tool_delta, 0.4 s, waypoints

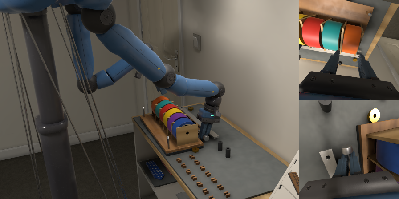R 197 783 1490, -28 95 -10, -90 -30 -32, 11. L 18 632 1721, 29 95 6, -31 3 95, 52. Base. Camera 814, -2 37 93, 100 7 0

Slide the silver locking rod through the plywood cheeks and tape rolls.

R514505474501500501489 L500500500 B500500500
